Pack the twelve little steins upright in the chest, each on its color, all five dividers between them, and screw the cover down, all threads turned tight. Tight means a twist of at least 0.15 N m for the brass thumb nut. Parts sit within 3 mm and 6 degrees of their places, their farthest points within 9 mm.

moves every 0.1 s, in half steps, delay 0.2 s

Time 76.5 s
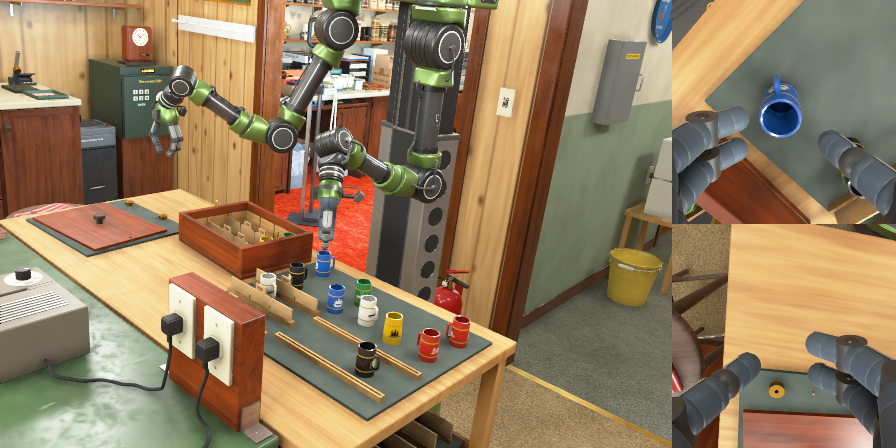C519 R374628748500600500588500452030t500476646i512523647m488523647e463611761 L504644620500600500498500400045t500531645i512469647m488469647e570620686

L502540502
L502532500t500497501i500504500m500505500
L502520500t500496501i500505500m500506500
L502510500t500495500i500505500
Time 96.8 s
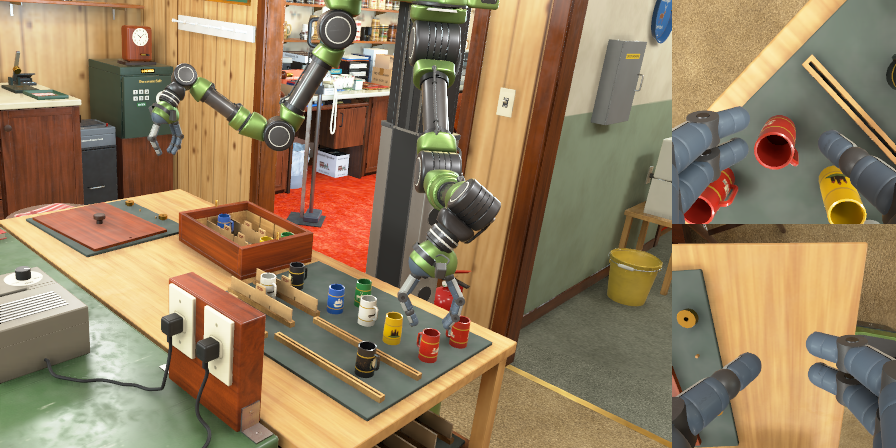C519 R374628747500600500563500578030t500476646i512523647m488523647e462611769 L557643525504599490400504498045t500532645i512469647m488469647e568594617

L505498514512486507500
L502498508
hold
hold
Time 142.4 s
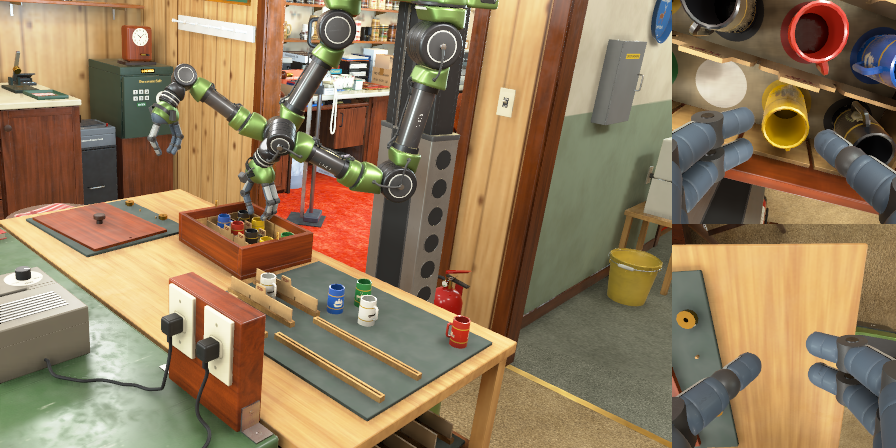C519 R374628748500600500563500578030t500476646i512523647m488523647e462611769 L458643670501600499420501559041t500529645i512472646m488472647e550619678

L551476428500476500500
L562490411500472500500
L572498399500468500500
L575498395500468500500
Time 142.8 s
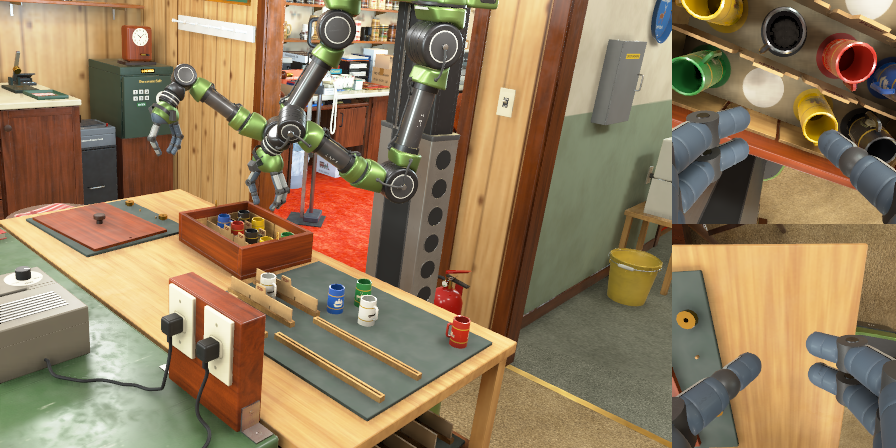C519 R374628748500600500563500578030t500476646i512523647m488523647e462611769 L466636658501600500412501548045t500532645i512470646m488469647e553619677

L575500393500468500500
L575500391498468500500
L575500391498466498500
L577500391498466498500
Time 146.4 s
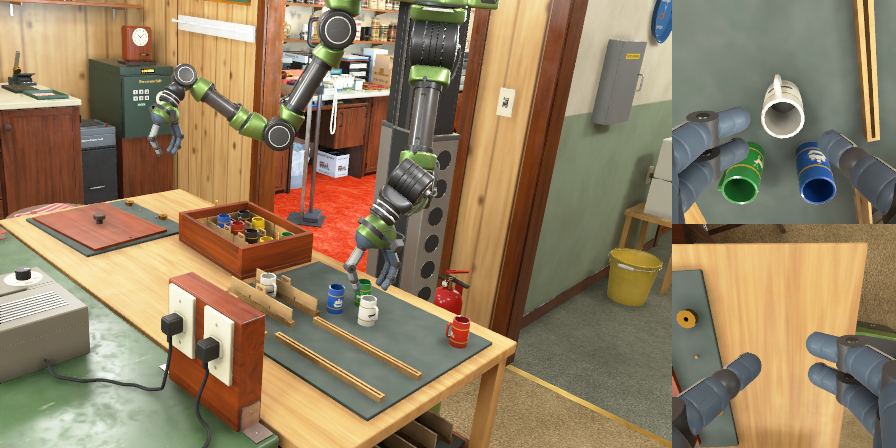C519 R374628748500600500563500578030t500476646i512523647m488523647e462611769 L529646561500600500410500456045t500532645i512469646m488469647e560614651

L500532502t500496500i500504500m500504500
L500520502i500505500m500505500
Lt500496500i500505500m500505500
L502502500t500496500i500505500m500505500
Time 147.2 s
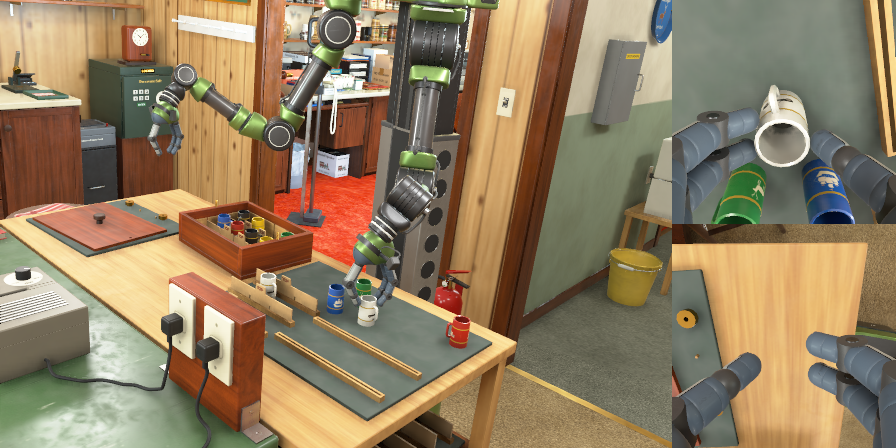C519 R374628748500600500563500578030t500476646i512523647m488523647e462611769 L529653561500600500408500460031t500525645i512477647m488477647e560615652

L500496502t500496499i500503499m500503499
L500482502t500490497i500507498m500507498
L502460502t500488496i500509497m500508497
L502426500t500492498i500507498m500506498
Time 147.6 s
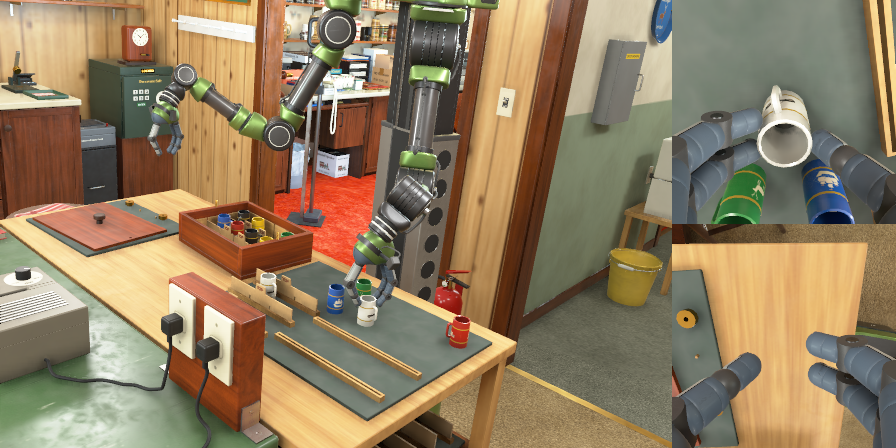C519 R374628748500600500563500578030t500476646i512523647m488523647e462611769 L529652561500600500408500460029t500524645i512478646m488479647e560615652

L500398504500502500500t500492498i500508498m500508498
L491400518500506500500
L480420535500512500500t500490498
L463454560500520500500t500489496i500509497m500509497
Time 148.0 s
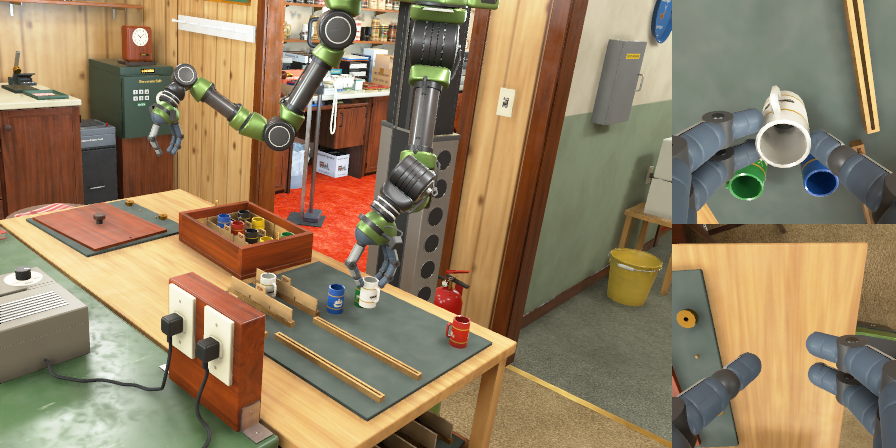C519 R374628747500600500563500578030t500476646i512523647m488523647e462611769 L528637562500600500408500461027t500523645i512479646m488479647e559613648

L450478584500530500500t500488496i500510497m500510497
L440492601502536500500t500488496
L433498611502540500500
L429500613502542500500
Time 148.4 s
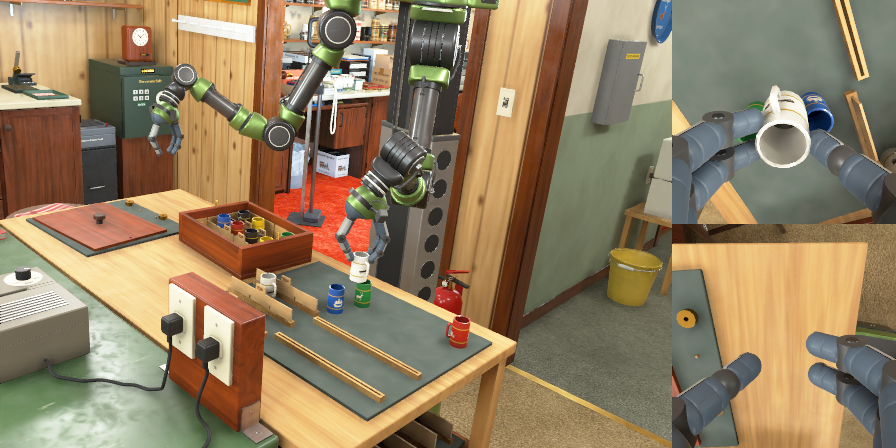C519 R374628747500600500563500578030t500476646i512523647m488523647e462611769 L520632575500600499403500476027t500523645i512479646m488479647e558615654

L429500615500542500500
L429498615502542500500
L429498615502540502500
L431500613502540502500
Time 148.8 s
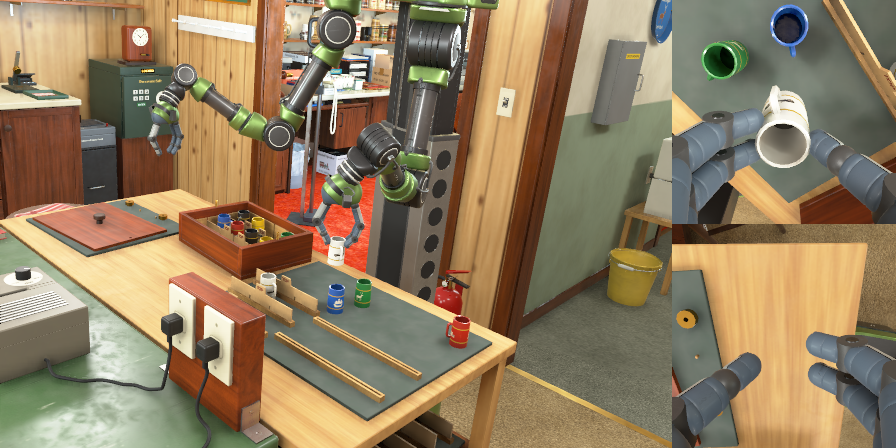C519 R374628748500600500563500578030t500476646i512523647m488523647e462611769 L507631596501600499400501502027t500523645i512479646m488479647e557618664

L431500613502542502500
L431500613502542500500
L429498615502542500500
L429498615500540500500
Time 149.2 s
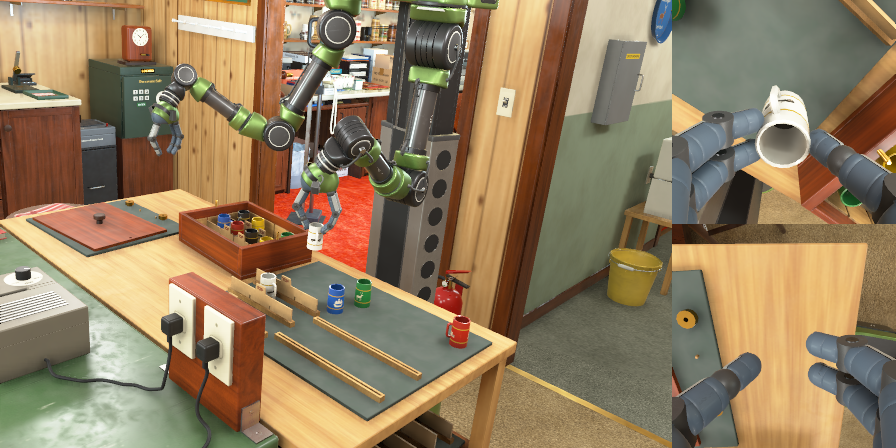C519 R374628748500600500563500578030t500476646i512523647m488523647e462611769 L495632616500600500404500528027t500523645i512479646m488479647e557619671

L429498613500540502500
L429500613502542502500
L429500613502542502500
L431500611502540502500
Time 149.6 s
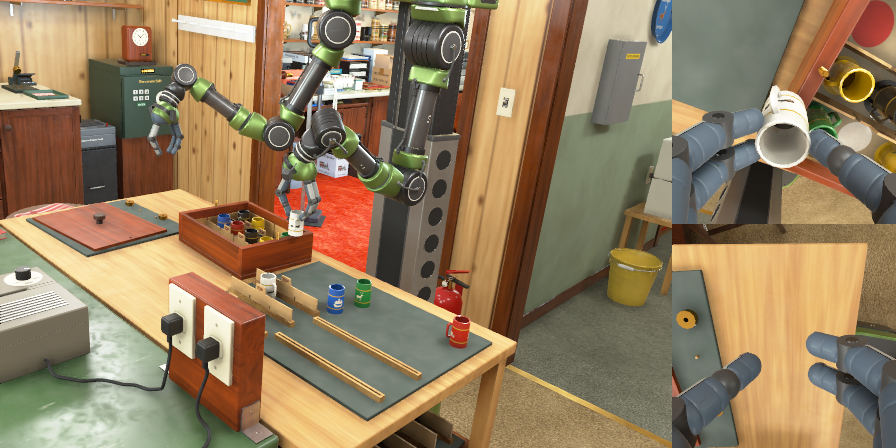C519 R374628748500600500563500578030t500476646i512523647m488523647e462611769 L482631637501600499414501551027t500523645i512479646m488479647e555619674

L435500603502536502500
L450502580502528500500
L468506553502520500500
L485506525
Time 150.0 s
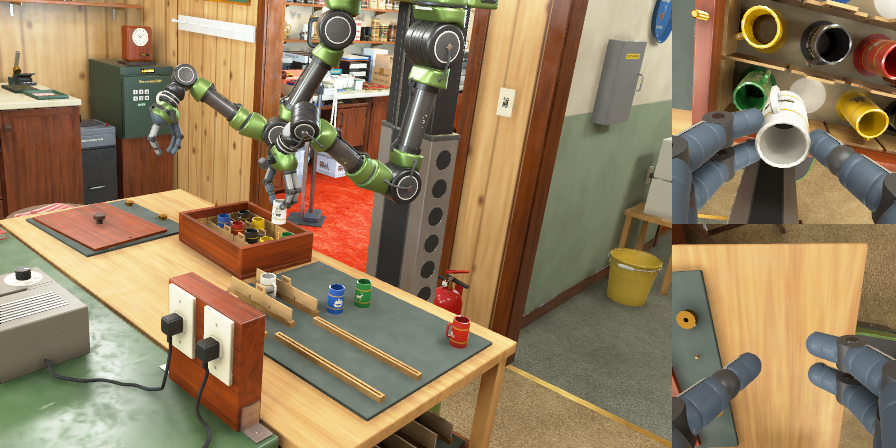C519 R374628748500600500563500578030t500476646i512523647m488523647e462611769 L470632656500600499428501569027t500523645i512479646m488479647e551619676

hold
hold
hold
hold
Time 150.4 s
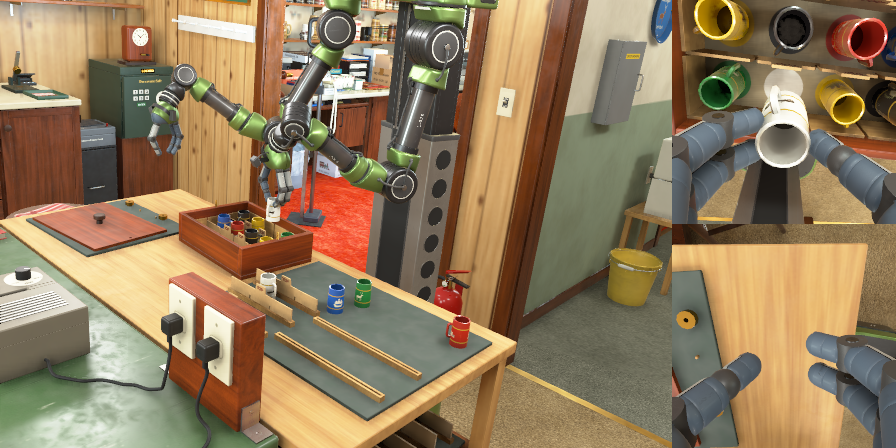C519 R374628748500600500563500578030t500476646i512523647m488523647e462611769 L468633659500600500431500573027t500523645i512479646m488479647e550619676

hold
hold
L504500498
hold
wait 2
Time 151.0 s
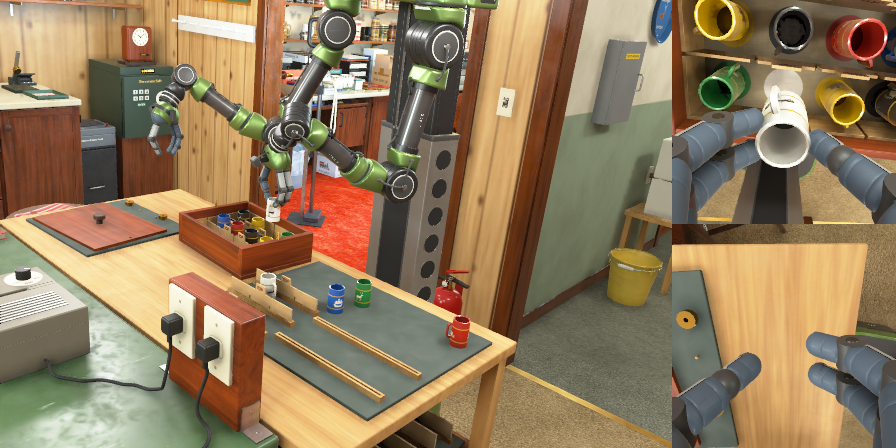C519 R374628748500600500563500578030t500476646i512523647m488523647e462611769 L468633659500600500431500572027t500523645i512479646m488479647e550619676

L502514500498500498500
L500532500
L500556500498500496500
L500570500
L502574500
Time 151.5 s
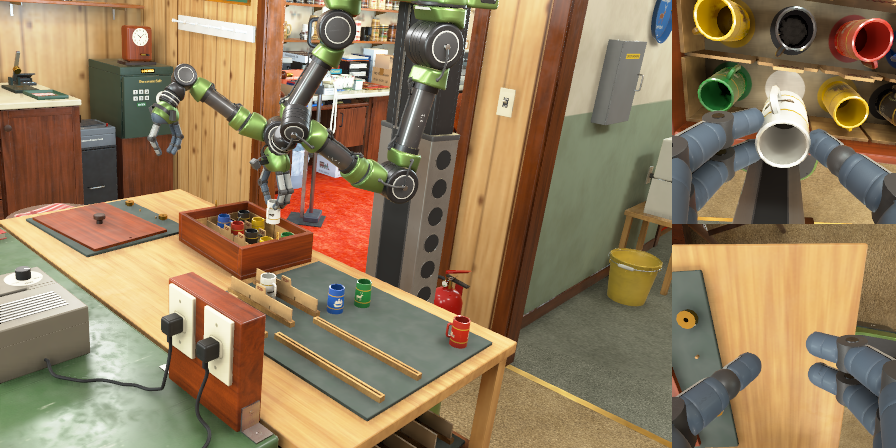C519 R374628748500600500563500578030t500476646i512523647m488523647e462611769 L468637659501600499431502572027t500523645i512479646m488479647e551619676

L504566500
L504550500
L504532500t500492498i500508498m500508498
L502516498t500497499i500503499m500503499
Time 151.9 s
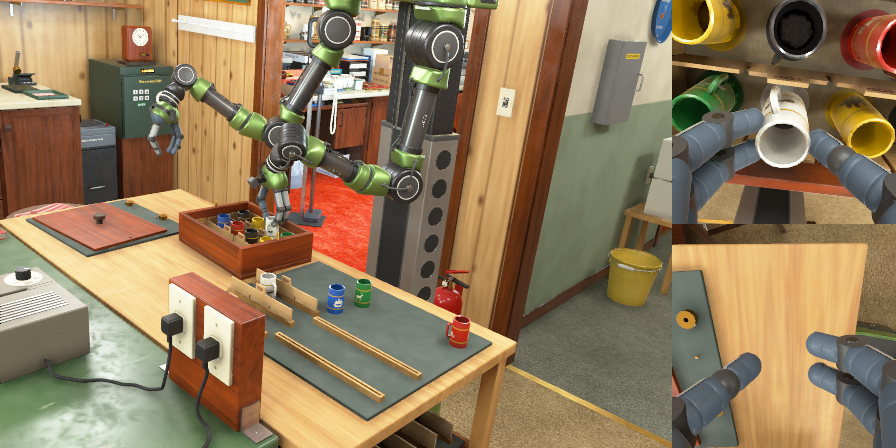C519 R374628748500600500563500578030t500476646i512523647m488523647e462611769 L468649659503600499431503572027t500523645i512479646m488479647e555619678

Lt500501500i500499500m500499500
Lt500502500i500498500m500498500
L502500500t500503500i500497500m500497500
Lt500504500i500496500m500496500
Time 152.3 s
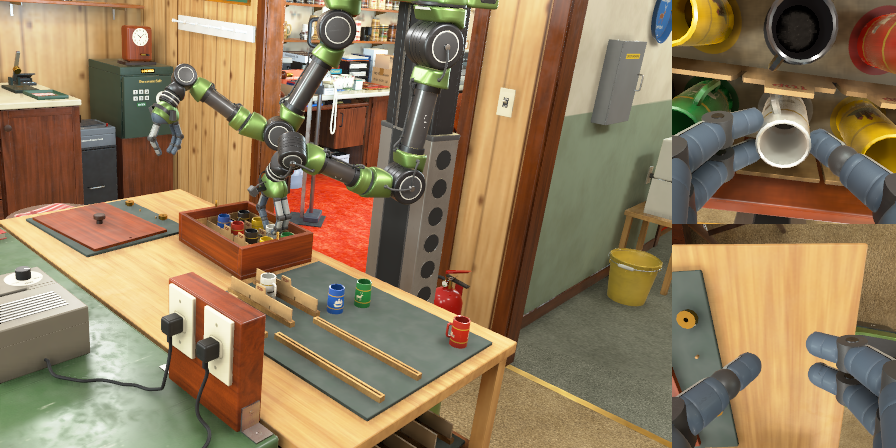C519 R374628748500600500563500578030t500476646i512523647m488523647e462611769 L468652658503600499431503572030t500524645i512477647m488478647e556619678

Lt500503500
Lt500501500i500497500m500496500
hold
Lt500501501
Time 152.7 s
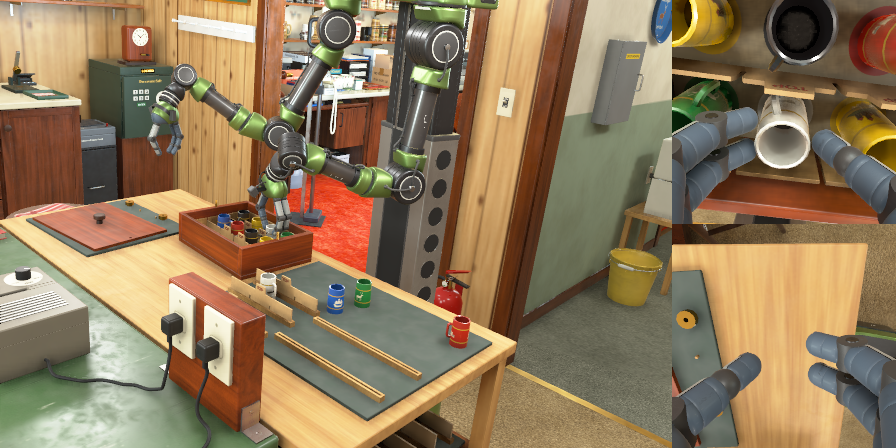C519 R374628748500600500563500578030t500476646i512523647m488523647e462611769 L468652658503600499431503572038t500528645i512473647m488473647e556620678

hold
Lt500501500
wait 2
L502484500
L502464498
L504434490
L509414480500498500500t500496500i500504500m500505500
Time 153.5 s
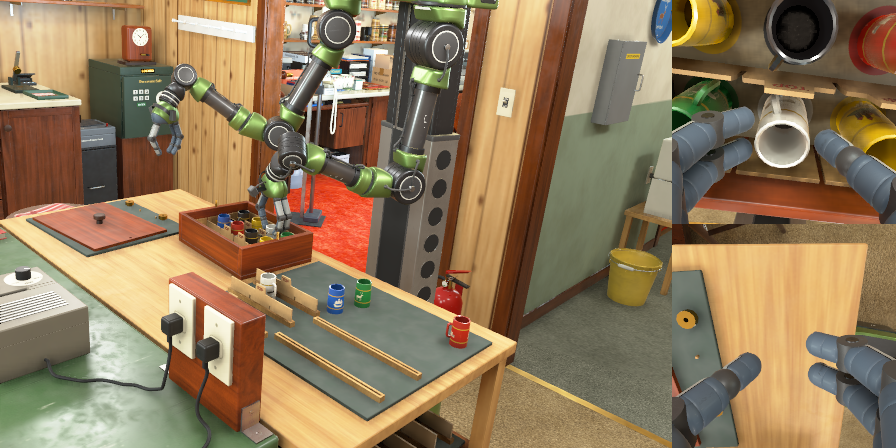C519 R374628748500600500563500578030t500476646i512523647m488523647e462611769 L468651658502600499431502572040t500529645i512472647m488472647e555619678

L513424467500488500500t500489500i500512500m500513500
L518450453500474498500t500489500i500512500
L523476435500460498500t500499500i500502500m500502499
L528490419500452498500t500494498i500505498m500505498
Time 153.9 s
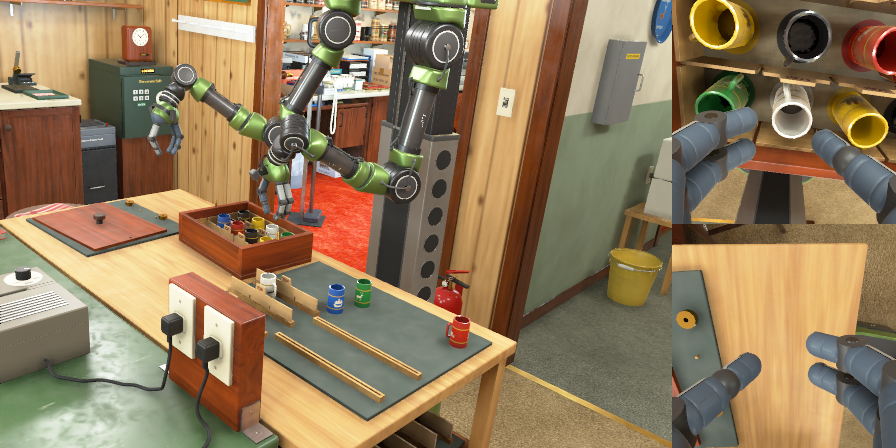C519 R374628748500600500563500578030t500476646i512523647m488523647e462611769 L469638654502600499428502569027t500523645i512479647m488479647e551619676

L532496405498446498500t500499500i500501500m500502500
L535498397498444498500t500494499i500505499m500506499
L535498395498444498500t500492497i500507498m500508498
L535498395498444498500t500499501i500501501m500500501
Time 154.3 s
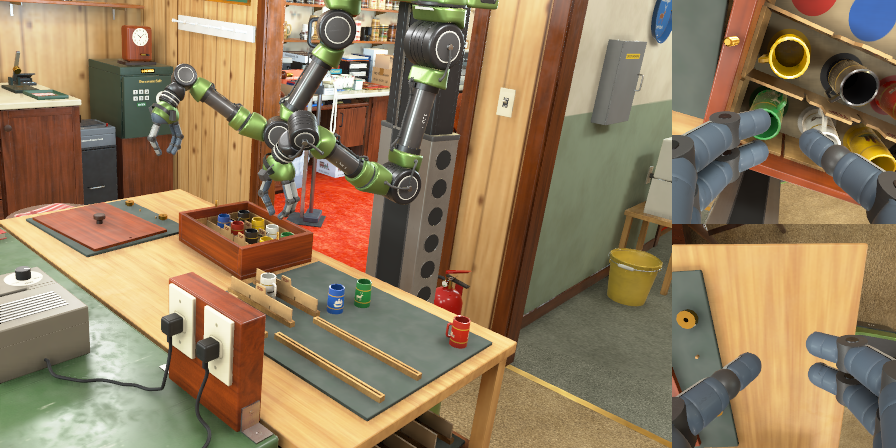C519 R374628748500600500563500578030t500476646i512523647m488523647e462611769 L474636640504600500411503545017t500518645i512483646m488484646e552619673

L535498395498444496500t500500501i500501500m500501500
L535500395498444496500t500496499i500503499m500503499
L535500395498446498500t500501501i500499501m500498501
L535500395498446498500i500498501m500497501
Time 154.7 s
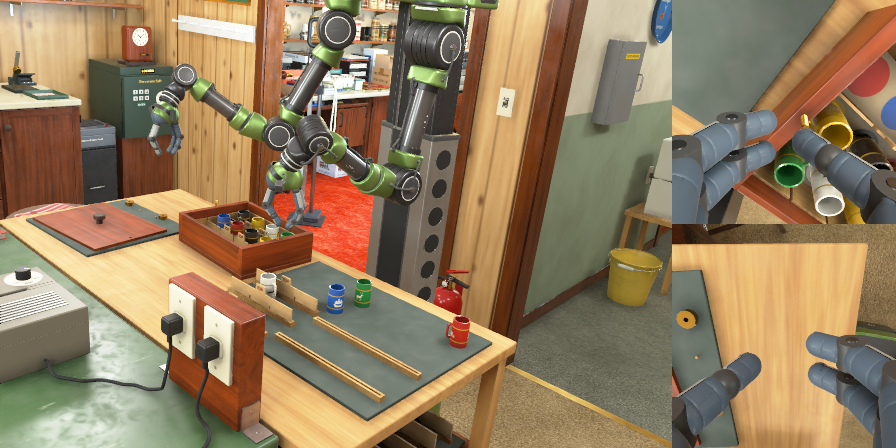C519 R374628748500600500563500578030t500476646i512523647m488523647e462611769 L479636620505600502401505511011t500515645i512487646m488487646e551618669

L535498395498446498500
L535498395498444498500
L535498395498444498500
L535498395498444498500
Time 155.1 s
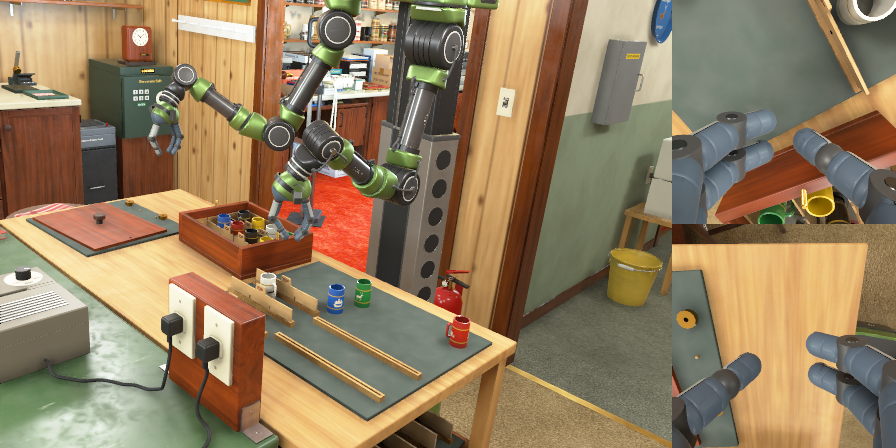C519 R374628748500600500563500578030t500476646i512523647m488523647e462611769 L485636601506600504403507477013t500515645i512486646m488486647e549616662

L535500397498446496500
L534500401498448496500
L530506417498454498500
L523514435498462498500
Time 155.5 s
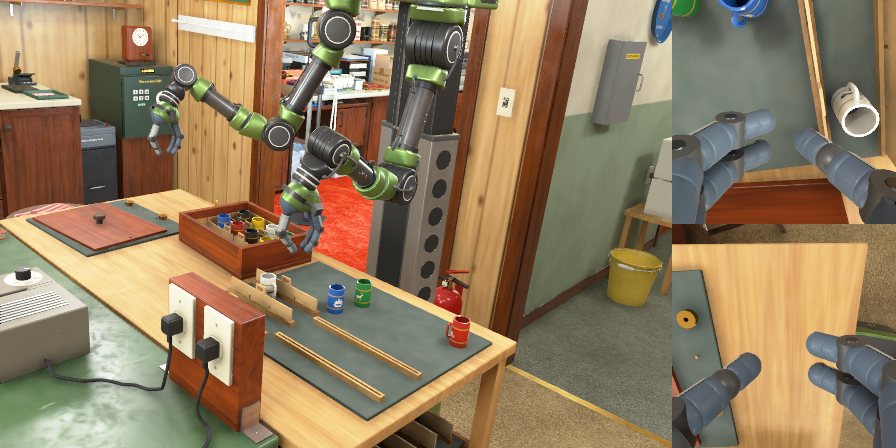C519 R374628748500600500563500578030t500476646i512523647m488523647e462611769 L491636582506600506417508445013t500516646i512486647m488485647e546613653

L514526461498476498500
L509532478
L504526492
hold
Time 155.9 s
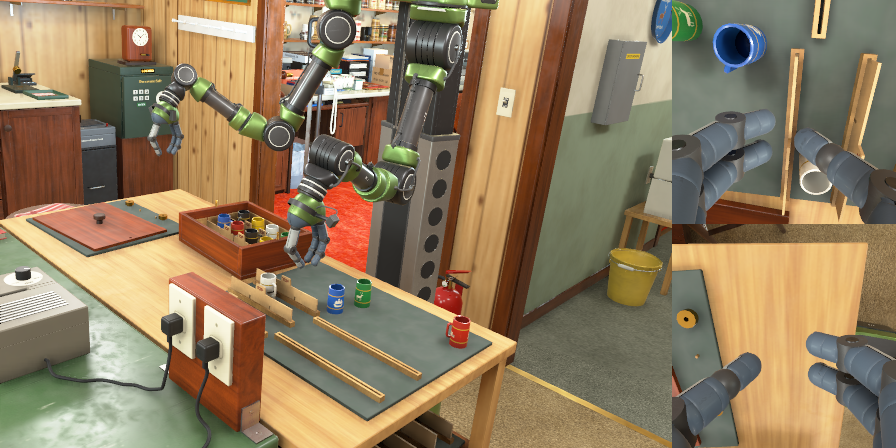C519 R374628748500600500563500578030t500476646i512523647m488523647e462611769 L494639571506600507430509429013t500516646i512486647m488485647e545612649

hold
L502500502
hold
hold
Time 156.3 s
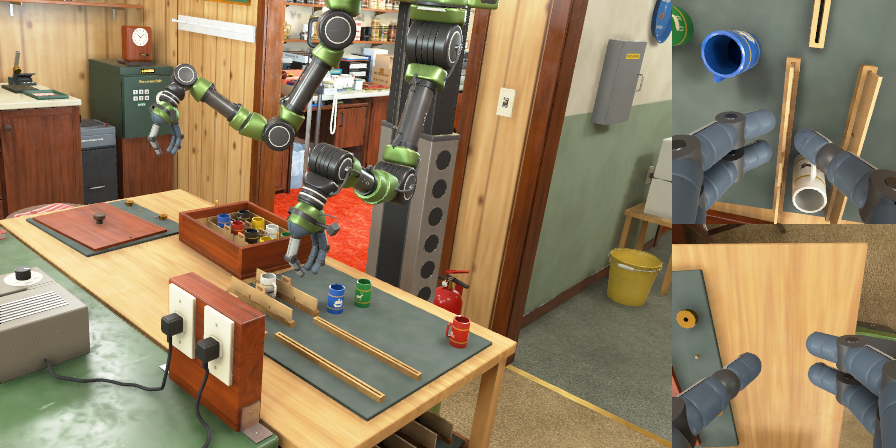C519 R374628748500600500563500578030t500476646i512523647m488523647e462611769 L494642571506600506431509428013t500516646i512486647m488485647e546612650

hold
L502498502
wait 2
L500512502
L500528504
L502554504
L502570502
